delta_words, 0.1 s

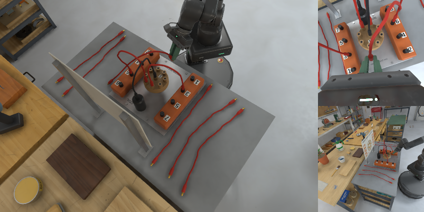R -14 800 625, -37 88 -31, -58 4 81, 13. Base. Camera 981, -9 90 42, 100 10 0

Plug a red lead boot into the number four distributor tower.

R left 28 down 1 near 56 tipnear 5 cw 3 tipleft 8 close 13 B500500500
